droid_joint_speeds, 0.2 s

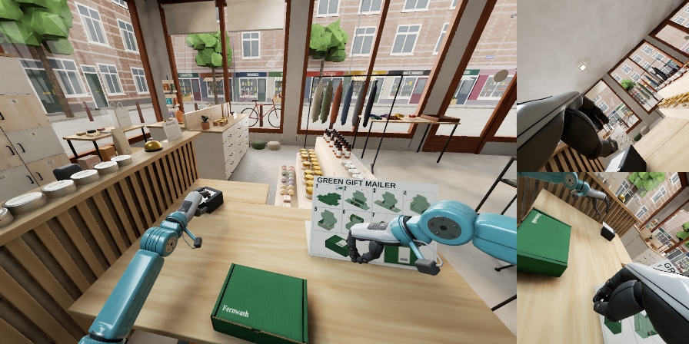R joints 103 45 -104 97 97 -42 -7, 536 -139 976, 0 1 -100, 55 84 0, 0, tips 14 42 123, 22 52 126, 4 50 125. L joints 15 20 9 105 17 -23 3, 615 379 992, 81 7 -58, -58 -5 -81, 31, tips 15 -23 125, 21 -70 125, 4 -70 125. Torso joints 306. Base. Head 17 26. Camera 157 27 1392, 86 26 -44, 29 -96 0

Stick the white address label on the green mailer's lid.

[0.02, 0.03, -0.01, 0.06, -0.03, 0.01, 0.05, 1.00, 0.000, 0.000, 0.000, 0.000, 0.000, 0.000, 0.000, 0.000, 0.000, -0.03, 0.00, 0.02, 0.05, 0.00, -0.01, 0.01, 0.68, 0.000, 0.000, 0.000, 0.000, 0.000, 0.000, 0.000, 0.000, 0.000, 0.000, 0.200, -0.012, -0.20, 0.00, 0.00]
